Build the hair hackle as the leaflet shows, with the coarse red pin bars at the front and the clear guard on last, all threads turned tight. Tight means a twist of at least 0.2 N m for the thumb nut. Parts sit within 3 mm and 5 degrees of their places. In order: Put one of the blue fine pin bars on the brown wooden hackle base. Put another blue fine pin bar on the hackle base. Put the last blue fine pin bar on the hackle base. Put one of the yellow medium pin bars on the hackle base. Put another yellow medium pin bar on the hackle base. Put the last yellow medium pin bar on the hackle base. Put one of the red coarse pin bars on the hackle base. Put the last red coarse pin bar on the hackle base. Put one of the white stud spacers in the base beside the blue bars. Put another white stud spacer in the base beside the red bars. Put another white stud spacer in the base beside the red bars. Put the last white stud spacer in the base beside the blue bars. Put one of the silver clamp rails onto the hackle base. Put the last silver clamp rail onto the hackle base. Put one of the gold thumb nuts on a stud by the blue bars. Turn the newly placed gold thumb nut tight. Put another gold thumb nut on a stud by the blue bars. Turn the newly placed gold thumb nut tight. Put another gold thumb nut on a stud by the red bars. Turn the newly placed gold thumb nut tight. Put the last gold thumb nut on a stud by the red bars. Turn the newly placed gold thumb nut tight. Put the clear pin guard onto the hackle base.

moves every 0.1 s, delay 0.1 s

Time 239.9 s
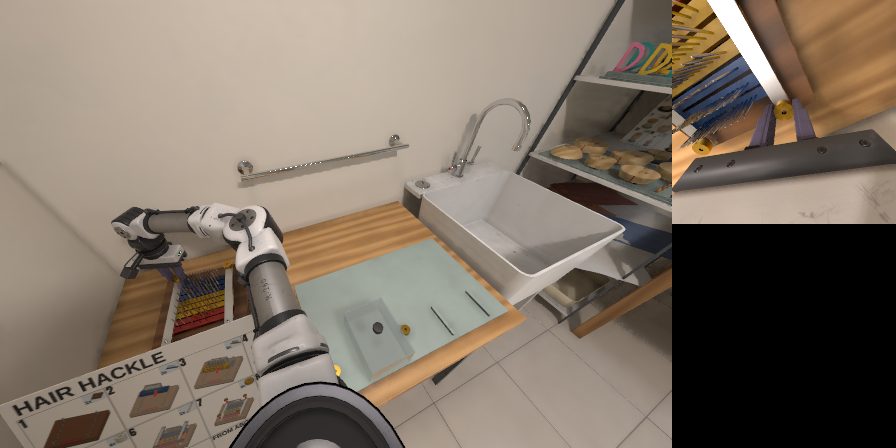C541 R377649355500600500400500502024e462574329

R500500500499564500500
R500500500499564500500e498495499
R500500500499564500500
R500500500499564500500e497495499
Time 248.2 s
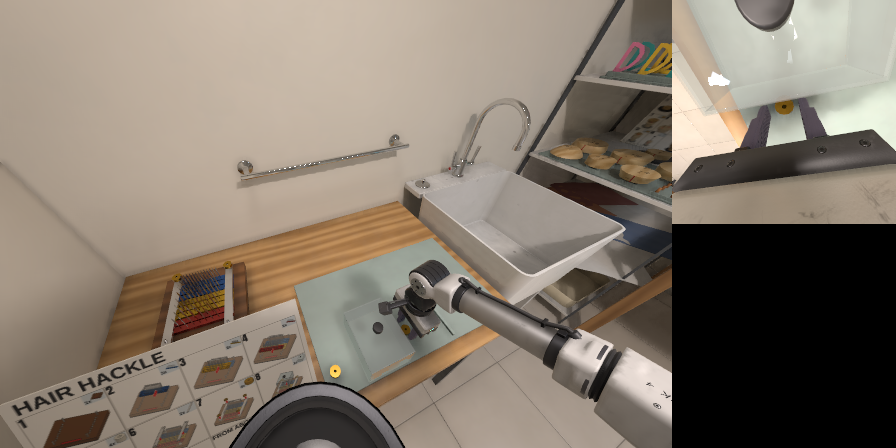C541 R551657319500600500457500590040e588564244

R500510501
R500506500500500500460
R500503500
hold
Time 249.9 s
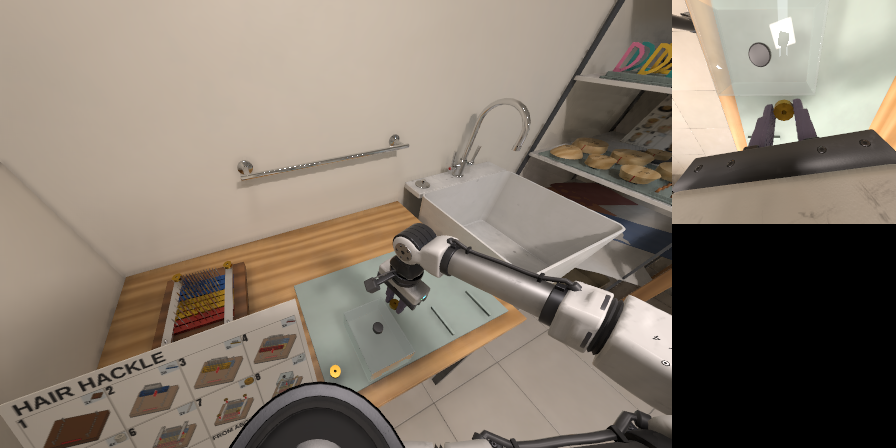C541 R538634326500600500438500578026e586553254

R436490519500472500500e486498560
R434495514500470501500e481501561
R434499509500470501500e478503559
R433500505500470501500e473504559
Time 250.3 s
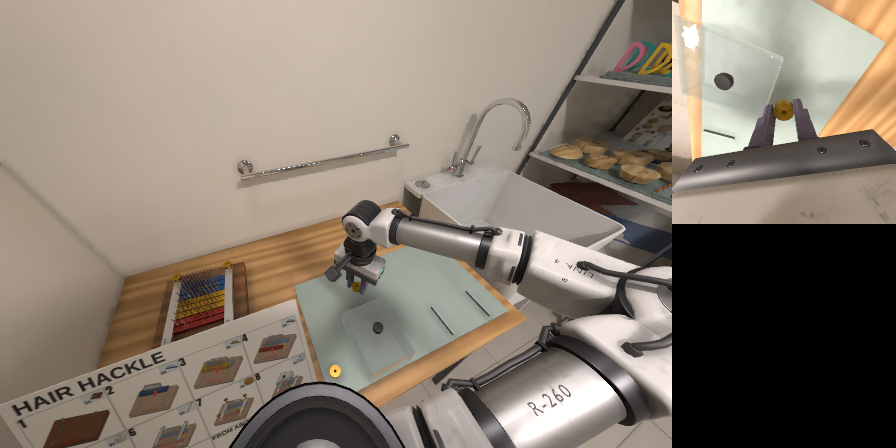C541 R513629334501600500413501549026e580551278

R433500500500470500500e468505558
R433500496500469500500e463503555
R433500492500469501500e458504552
R433500489500469501500e455504549
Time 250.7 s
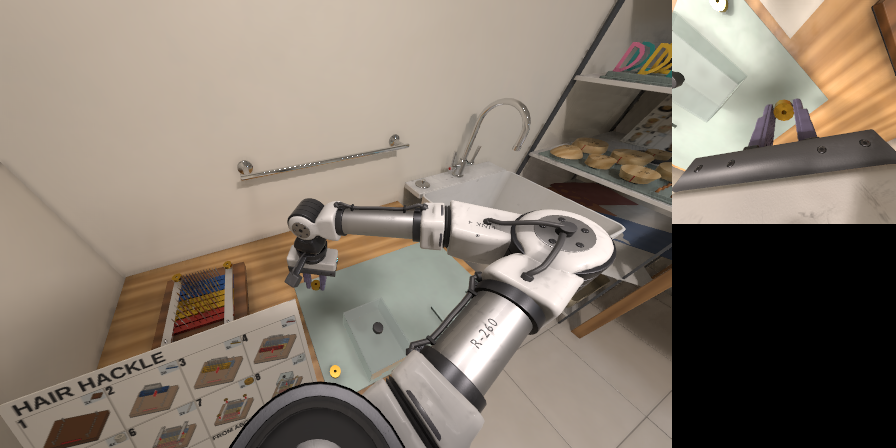C541 R486629335501600500400501509026e567552301

R434500486500470501500e451505546
R435500484500470500500e448504542
R436500482500470500500e443505538
R436500480500470501500e440506533
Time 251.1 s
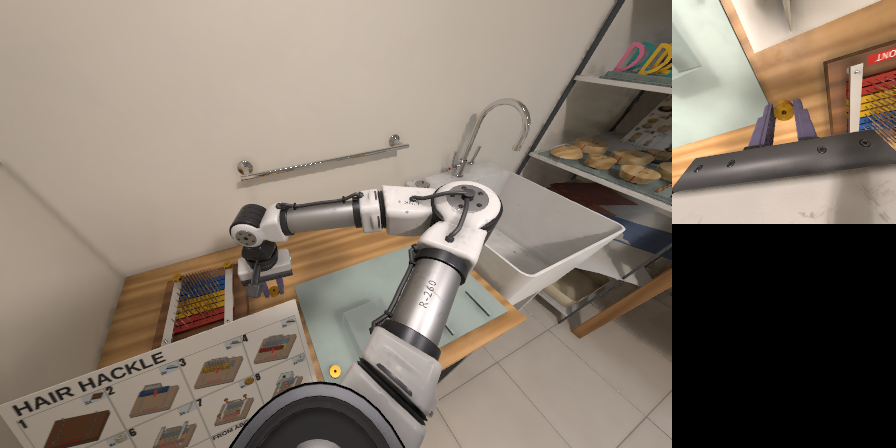C541 R456629329501600500408501462026e541554324

R436499479500470501500e438507529
R436499478500470501500e435507524
R436500478500471501500e433506518
R436502478500471501500e433508513
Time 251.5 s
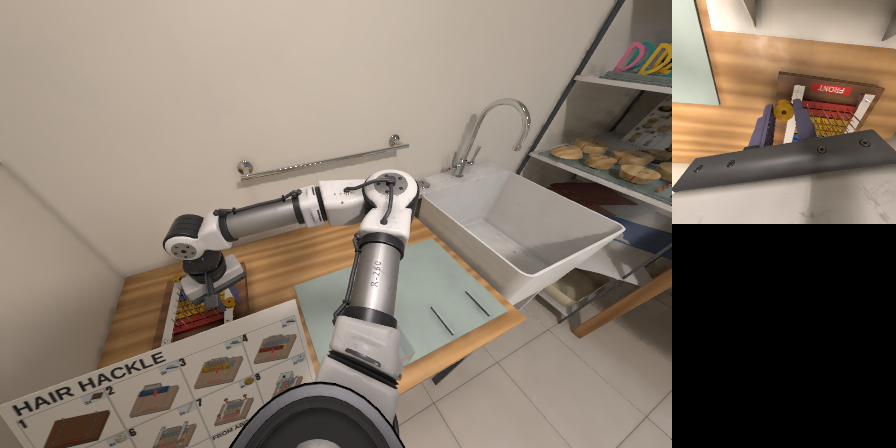C541 R433629321501600500428500431026e522556332

R437503479500471501500e433510508
R438504479500471500500e433510503
R444507482500474500500e441511499
R454510486500478501500e453512497
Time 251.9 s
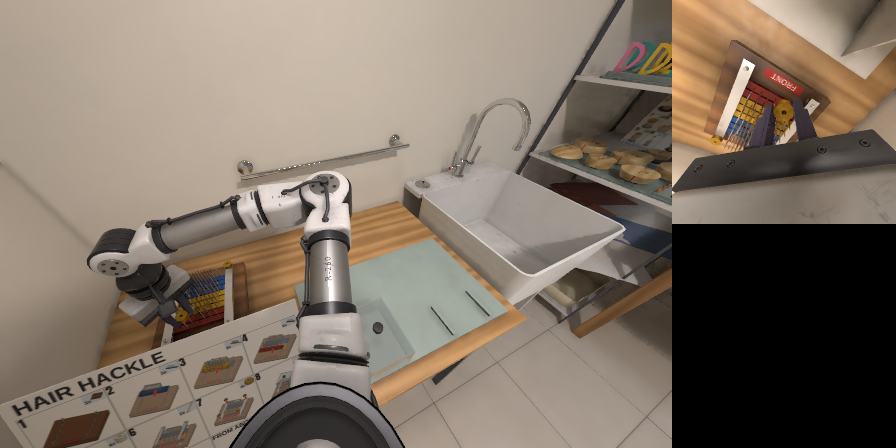C541 R408630313501600500461500408026e494560335

R469512492501486501500
R485513497501493501500
R495510500
hold
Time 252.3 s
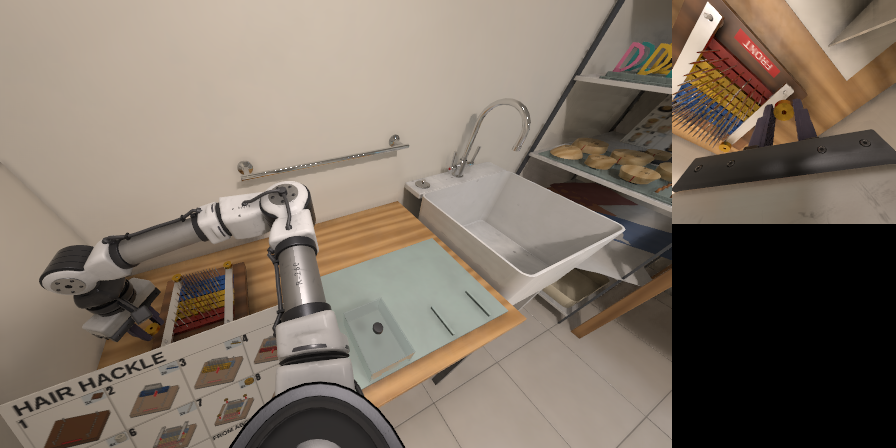C541 R394635309501600500482501402026e480564334

R500501500
hold
hold
R500506500499500500500
R500512499
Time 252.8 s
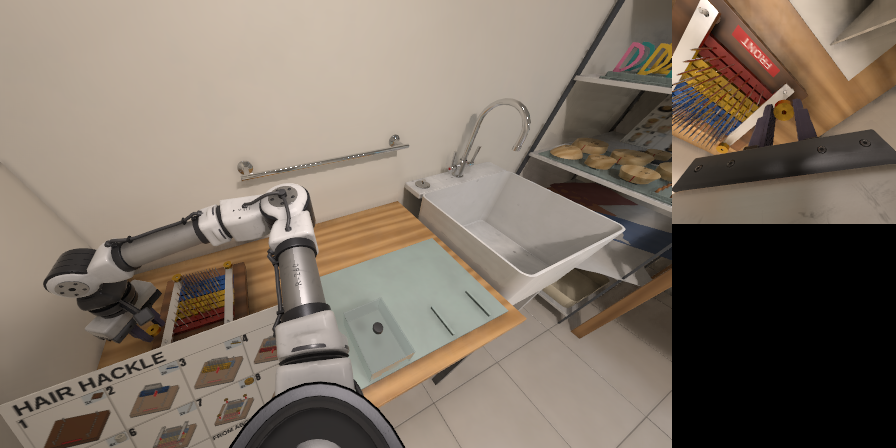C541 R394636309500600501482501402026e479565334

R499520499
R499523500e496509500
R500520500
R500513501
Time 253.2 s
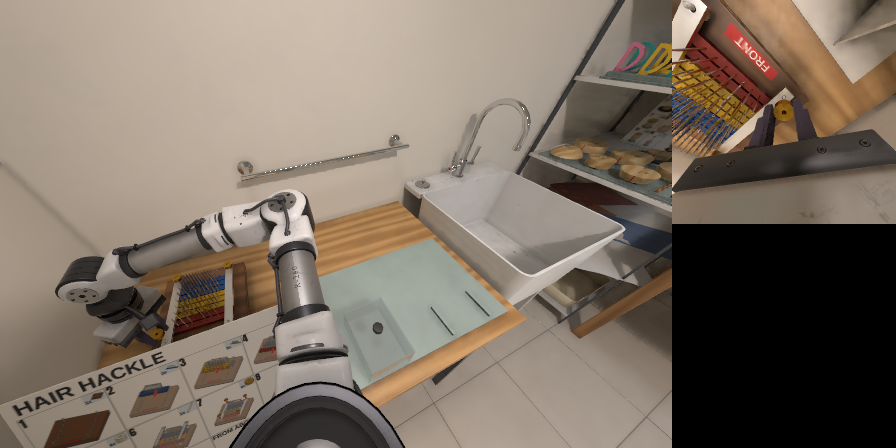C541 R394643308500600499483500402026e479569335

R500509500
R500508500
R500507500
R500506500
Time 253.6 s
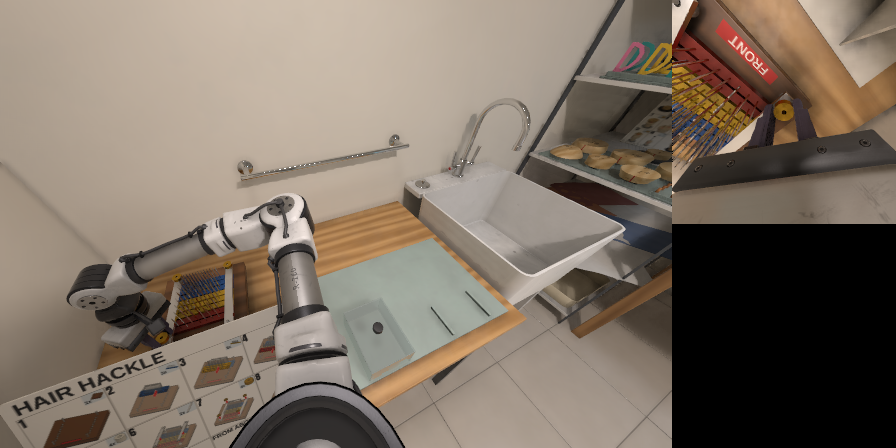C541 R394648308500600500483500402026e478571335

R500504500
hold
hold
R500502500500523500500
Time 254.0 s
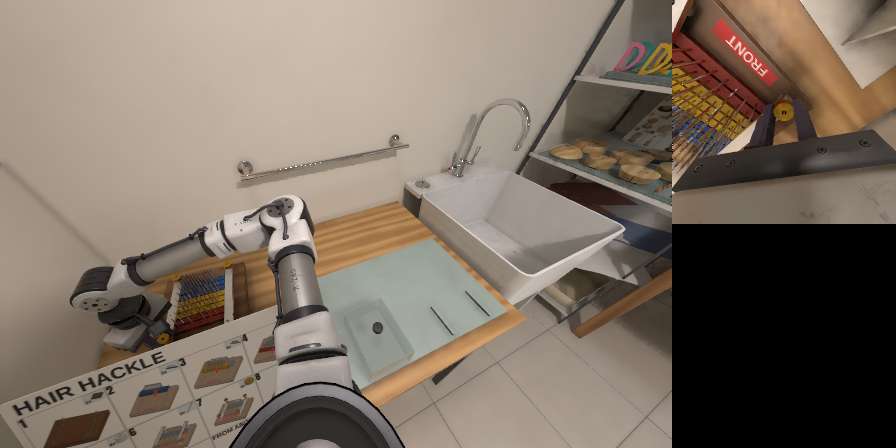C541 R394649308500600500483500402026e478572335

R500502501500547500500e501497500
R500502501500560500500
R501502501500561500500e501497500
R501502500500561500500
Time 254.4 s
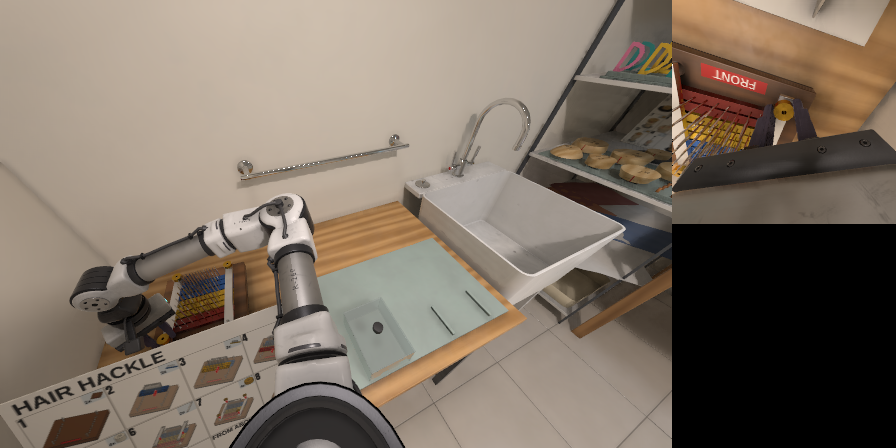C541 R394649309500600500430500429026e478571335

R501502500500561500500e501496500
R501502500500562500500
R501502500500562500500e501496500
R501502500499561500500
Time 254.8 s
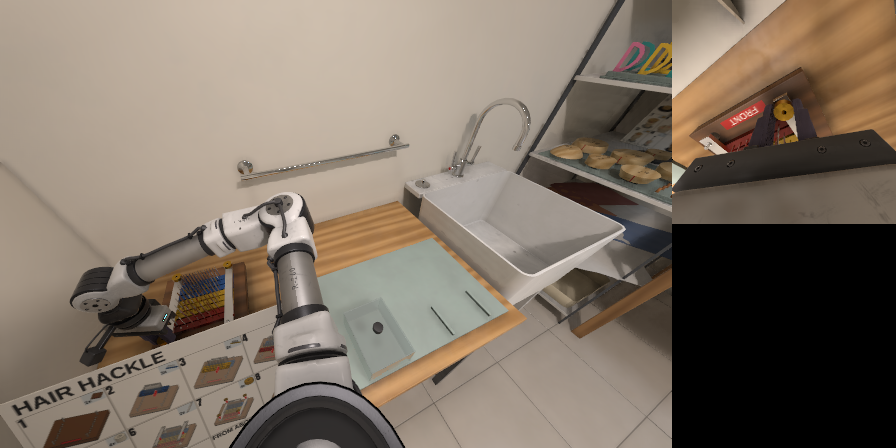C541 R394649309500600500400500505026e478570335

R501502500499561500500e501497500
R501502500499562500500
R501501499500562499500e498495499
R501501499500561499500
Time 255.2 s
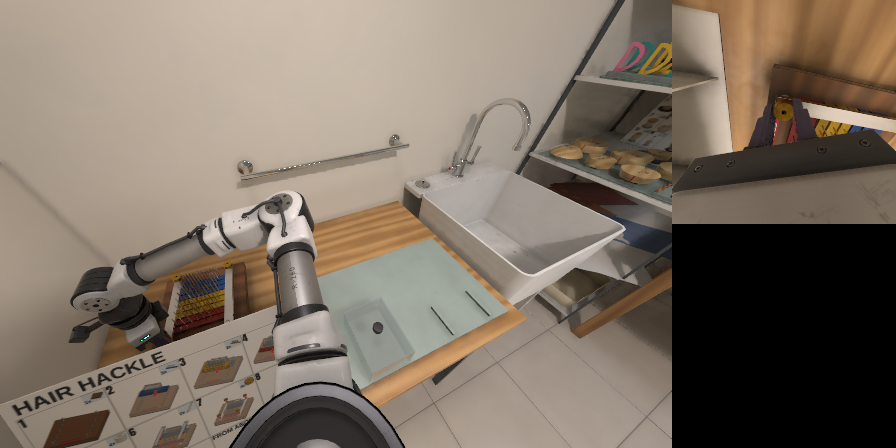C541 R394649309499600500437499578026e478569335

R501501499499561500500e498496499
R501501499499561500500
R501501499499561500500e498496499
R501501499499561500500
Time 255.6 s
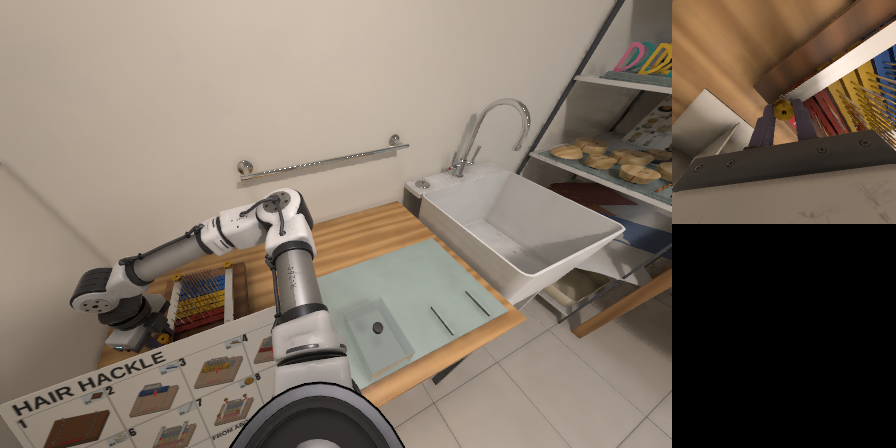C541 R394649308500600501516499599026e478568334

R501501499499561500500e498496499
R500501499499561500500
R500501499499561500500e499494499
R500501499499560500500
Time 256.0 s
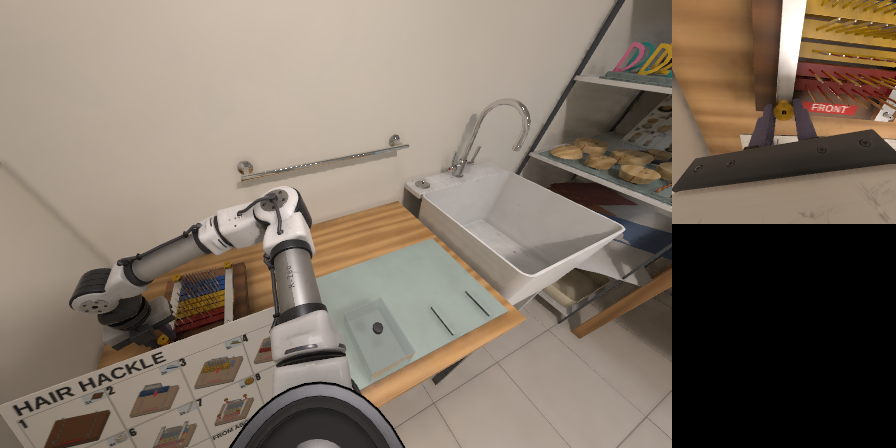C541 R394649308500600501584499554026e477567334

R500501499499560500500e499495499
R500501499499561500500
R500501499499561500500e499495499
R500501499499561501500
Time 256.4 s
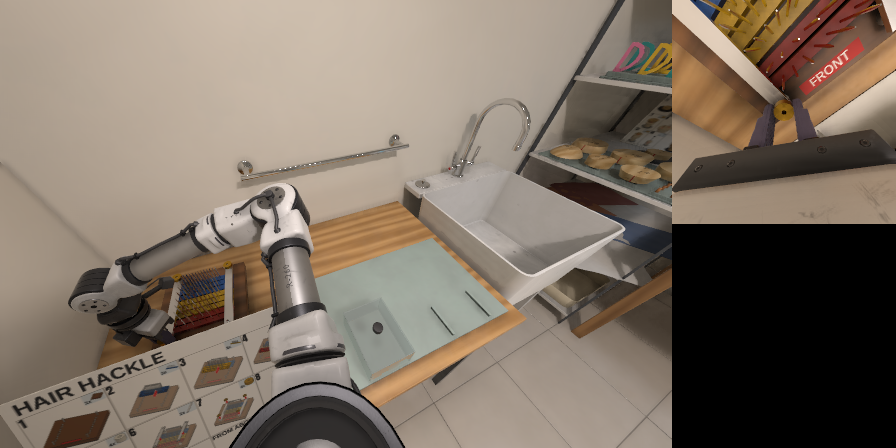C541 R394649308501600500593500463026e476564333

R500501499499557501500e500495499
R499501499500537500500
R500501499500515500500
hold
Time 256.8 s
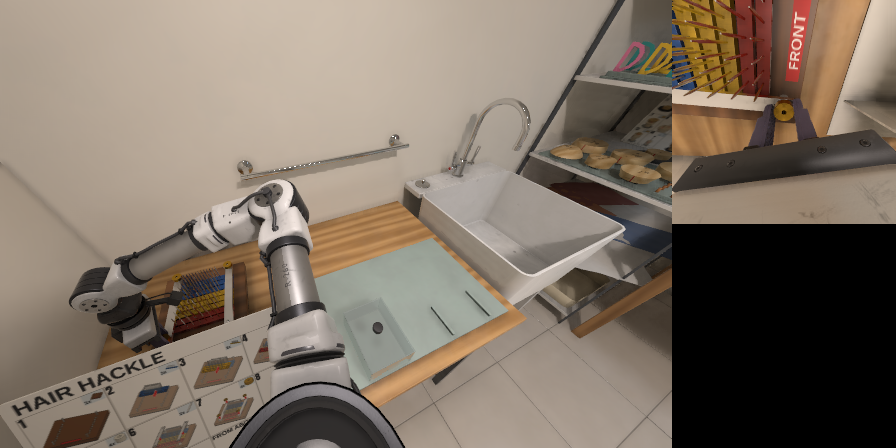C541 R394649308500600500561500421026e476562333

hold
R500501499500500500510
R499501499500500500506
hold
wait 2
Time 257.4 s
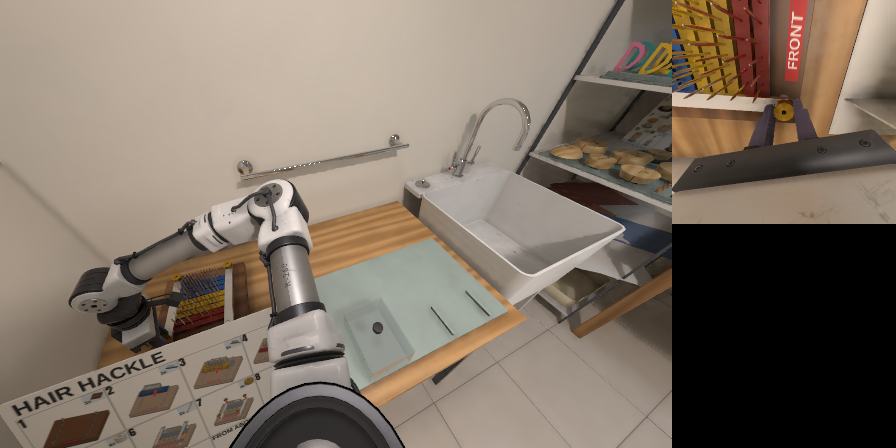C541 R394649308500600500560500420028e476562333

hold
R500500501500496500500
R501500501500476500500e502502501
R501500500500454500500
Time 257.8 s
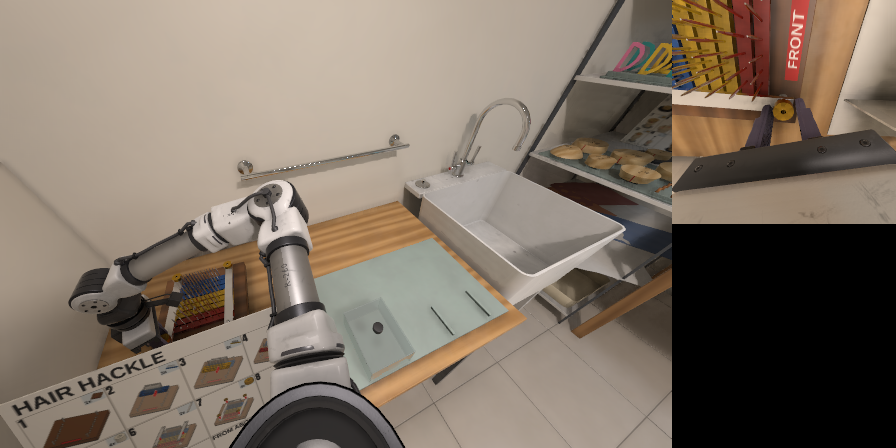C541 R394649308500600500564500423032e476563333

R500499499500441500500e501505501
R500500500500439500500
R500500500500439500500e502503501
R501500500500439500500
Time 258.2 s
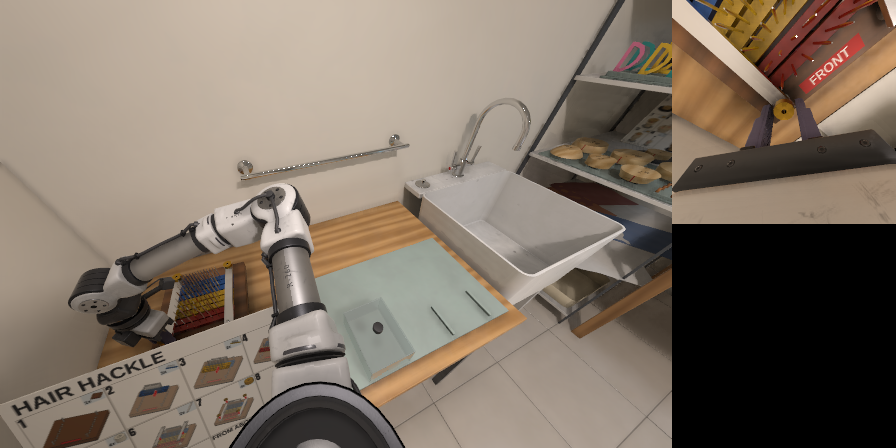C541 R394649308500600500600500491032e476565334

R500500500500438500500e502502501
R501500500500438500500
R500500500500439500500e502503501
R500500500500439500500
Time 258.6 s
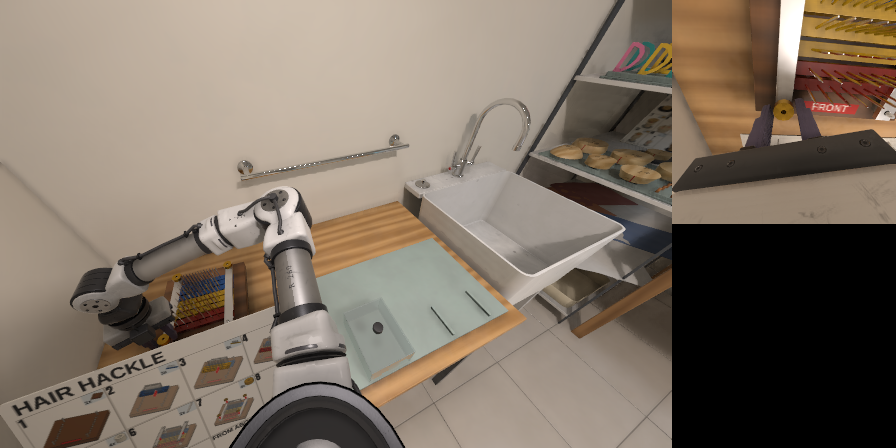C541 R394649308500600500572500569032e477567334

R500500501500438500500e500501500
R500500501500438500500
R500500500501439500500e502502501
R500500500501439500500
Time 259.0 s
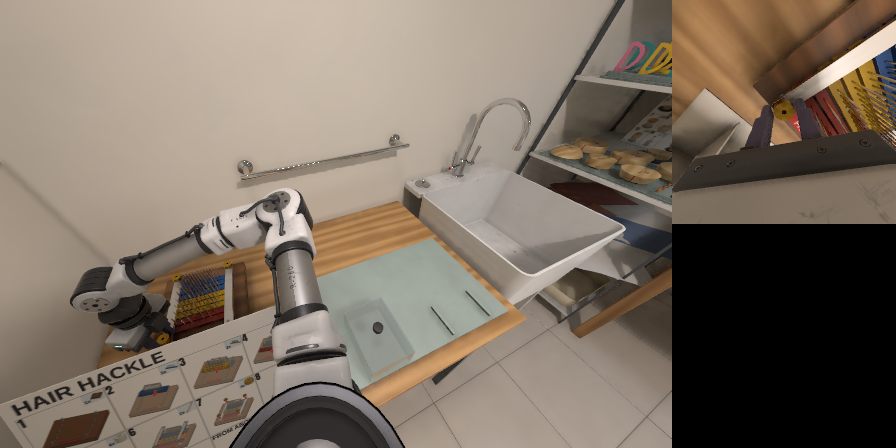C541 R394649308500600500495500600032e477568334

R500500500500439500500e500501500
R500500500500438500500
R500499501500438500500e500501500
R500500500500438500500
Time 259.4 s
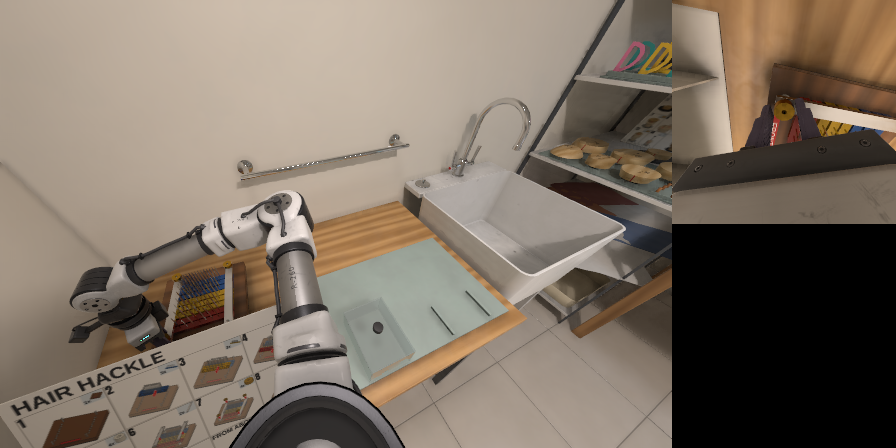C541 R394649308500600500422500562032e478569335

R500500501500439500500e500500500
R500500500500439500500
R500500500500439500500e500500500
R500500500500438501500
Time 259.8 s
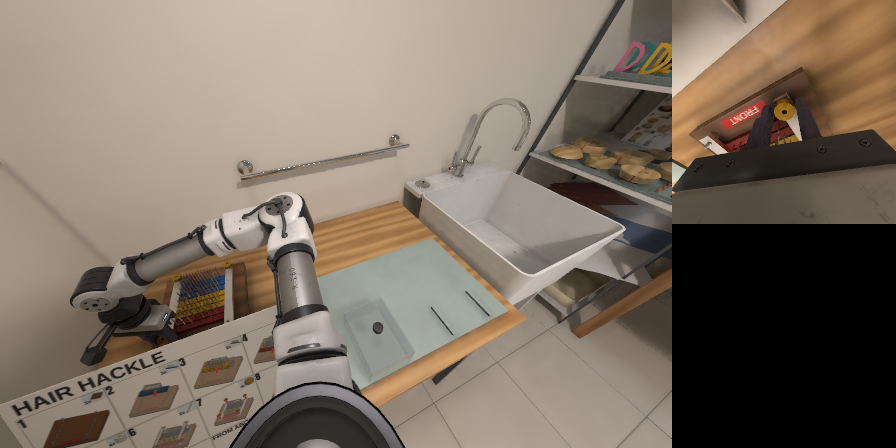C541 R394649308500600500402500483032e478570335

R500500500500438501500e500501500
R500500500500443500500
R500500499501463500500
R500500500500484500500
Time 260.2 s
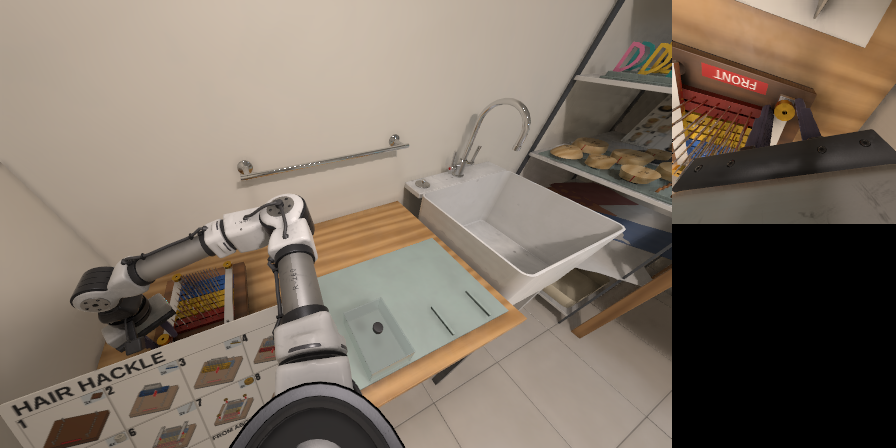C541 R394649308500600500444500417032e478571335

hold
hold
hold
R500500500500500500468
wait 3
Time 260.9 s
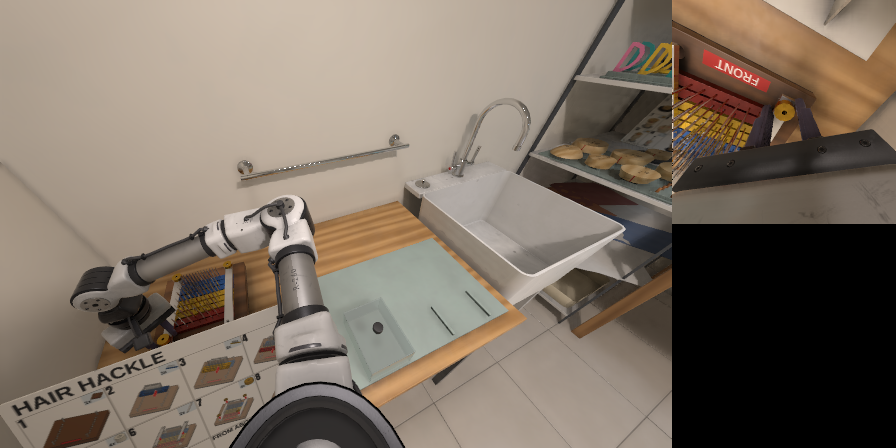C541 R394649308500600500450500413032e478572335

hold
hold
R500500500500513500500
R500500500500536500500e500498500
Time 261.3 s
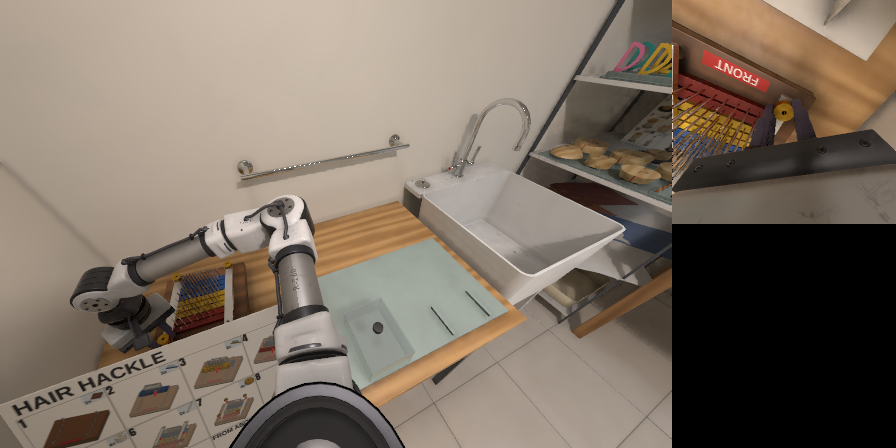C541 R394649308500600500450500413024e478572335

R500500500500554500500e498494499
R500500500500560500500
R500500500500561500500e498498499
R500500500500562500500
